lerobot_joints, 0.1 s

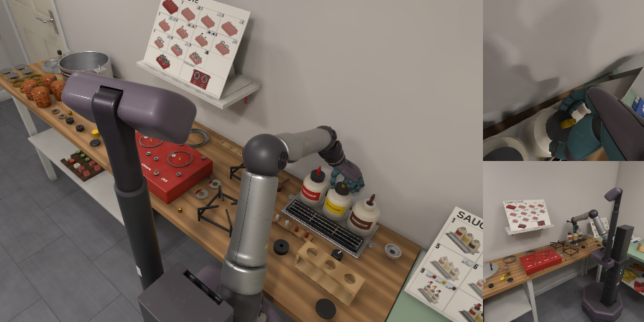R joints -26 33 -24 81 -25 54 78, 632 0 139, 0 0 -100, 52 -85 0, 51, tips 14 13 124, 24 80 125, 6 80 126, -10 41 57, -22 40 52. Torso joints 615. Base. Camera -252 -216 942, 61 46 -65, 64 -77 5
{"j1.pos": -26.2, "j2.pos": 32.9, "j3.pos": -24.4, "j4.pos": 81.4, "j5.pos": -25.0, "j6.pos": 54.2, "j7.pos": 78.1, "grip.pos": 53, "thumb_x.pos": 14.0, "thumb_y.pos": 13.5, "thumb_z.pos": 124.3, "index_x.pos": 24.2, "index_y.pos": 79.8, "index_z.pos": 125.1, "middle_x.pos": 6.0, "middle_y.pos": 79.9, "middle_z.pos": 125.5, "ring_x.pos": -9.5, "ring_y.pos": 41.2, "ring_z.pos": 57.3, "little_x.pos": -21.7, "little_y.pos": 40.1, "little_z.pos": 52.5, "t1.pos": 615.5, "forward.pos": 0.0, "left.pos": 0.0, "turn_left.pos": 0.0}

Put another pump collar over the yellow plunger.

{"j1.pos": -13.7, "j2.pos": 25.1, "j3.pos": -12.5, "j4.pos": 91.0, "j5.pos": -21.9, "j6.pos": 33.6, "j7.pos": 44.9, "grip.pos": 62, "thumb_x.pos": 14.7, "thumb_y.pos": 9.3, "thumb_z.pos": 124.3, "index_x.pos": 24.1, "index_y.pos": 84.1, "index_z.pos": 125.2, "middle_x.pos": 6.0, "middle_y.pos": 84.4, "middle_z.pos": 125.6, "ring_x.pos": -9.5, "ring_y.pos": 40.2, "ring_z.pos": 61.3, "little_x.pos": -21.7, "little_y.pos": 40.1, "little_z.pos": 55.5, "t1.pos": 615.4, "forward.pos": 0.1, "left.pos": 0.0, "turn_left.pos": 0.0}
